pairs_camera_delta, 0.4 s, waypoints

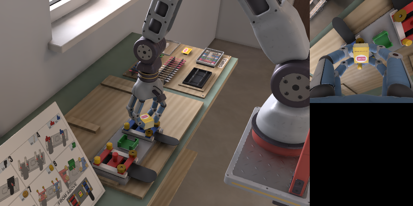R -29 48 1338, -6 83 56, -83 27 -48, 32, tips 18 -24 146, 18 23 146, -18 23 146, -18 -24 146. Camera 899, 6 -83 -56

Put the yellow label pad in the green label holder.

position x=-48 y=+36 z=-30 rotation rx=+1.8 ry=-24.8 rz=-16.6 grip=-15 thumb thumb_x=+0 thumb_y=+6 thumb_z=-2 index index_x=+0 index_y=-10 index_z=-3 middle middle_x=+0 middle_y=-8 middle_z=-2 ring ring_x=+0 ring_y=+10 ring_z=-2
